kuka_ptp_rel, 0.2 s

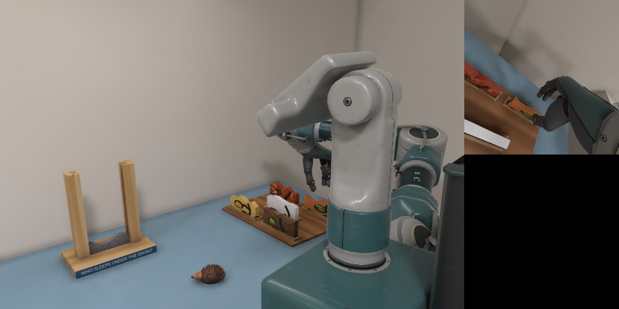R joints 140 71 -134 89 -113 113 -79, 443 -543 102, -12 -3 -99, -16 -99 5, 38, tips 15 20 124, 24 73 126, 6 74 125, -10 40 66, -22 39 59. Torso joints 455. Base. Camera -169 440 516, 67 -69 -27, -72 -69 -3

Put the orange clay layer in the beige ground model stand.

PTP_REL {A1 -1.77, A2 1.90, A3 -0.28, A4 1.90, A5 -0.68, A6 -1.56, A7 2.47}
GRIP(29.7)
SET_thumb({thumb_x 0.2, thumb_y 4.3, thumb_z -0.4})
SET_index({index_x 0.0, index_y -5.1, index_z 0.5})
SET_middle({middle_x 0.0, middle_y -5.1, middle_z 0.0})
